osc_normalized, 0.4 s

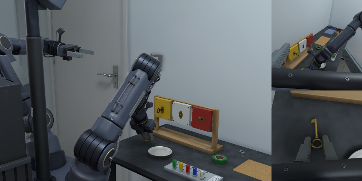R 534 22 36, 50 14 -86, 27 -96 0, 23. L 360 262 432, 48 -87 -13, -87 -49 1, 110. Camera -570 -1083 654, 66 71 -24, 73 -68 0

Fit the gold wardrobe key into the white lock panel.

[0.001, -0.001, 0.255, 0.000, 0.000, 0.000, 1.00, 0.000, 0.000, 0.000, 0.000, 0.000, 0.000, -1.00]
